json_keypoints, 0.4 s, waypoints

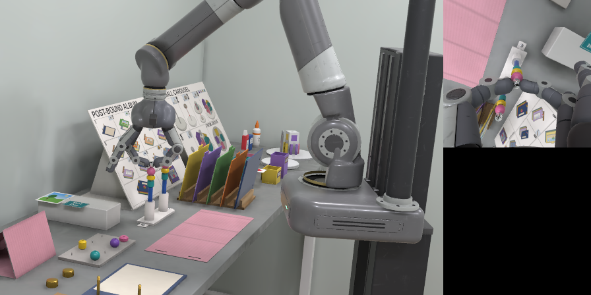R 494 -171 154, 0 0 -100, 100 2 0, 10, tips 0 -18 157, 30 101 173, 0 14 160, -30 100 173. Camera 354 1580 580, -2 -98 -21, -100 1 7
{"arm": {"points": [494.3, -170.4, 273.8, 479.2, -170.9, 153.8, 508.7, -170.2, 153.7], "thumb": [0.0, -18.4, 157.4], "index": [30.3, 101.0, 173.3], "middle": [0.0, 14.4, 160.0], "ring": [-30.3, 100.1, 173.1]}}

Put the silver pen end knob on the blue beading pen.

{"arm": {"points": [494.3, -170.3, 272.9, 486.8, -163.0, 153.0, 500.8, -177.3, 152.9], "thumb": [0.0, -16.0, 156.5], "index": [30.3, 101.2, 173.3], "middle": [0.0, 10.2, 157.8], "ring": [-30.3, 100.2, 173.0]}}
